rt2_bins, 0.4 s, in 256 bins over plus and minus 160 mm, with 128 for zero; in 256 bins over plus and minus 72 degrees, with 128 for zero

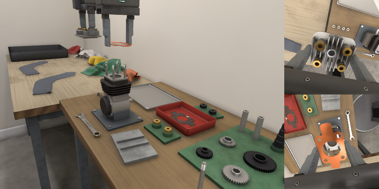R 472 -39 265, -1 -1 -100, -100 -4 1, 57. L 453 214 276, 0 1 -100, 6 -100 -1, 86. Base. Camera 235 -590 339, 47 80 -37, 87 -49 3

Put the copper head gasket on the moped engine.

0 131 149 109 128 128 129 146 128 128 128 128 128 128 78 128 128 128
